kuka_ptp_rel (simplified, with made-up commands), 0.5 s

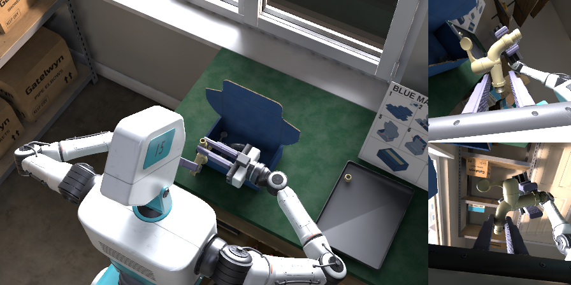R joints 44 45 -63 111 146 -31 94, 397 56 957, 2 100 4, -100 2 0, 25. L joints 9 62 -36 121 146 -41 -31, 341 57 903, 9 -100 -3, -43 -7 90, 42. Torso joints 276. Base. Camera -399 -509 2549, 44 29 -85, 50 -86 -3

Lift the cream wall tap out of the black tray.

R: GRIP(0.0)
L: PTP_REL {A1 0.16, A2 -0.11, A3 -0.17, A4 -0.02, A5 -0.11, A6 0.16, A7 0.09}
L: GRIP(0.3)
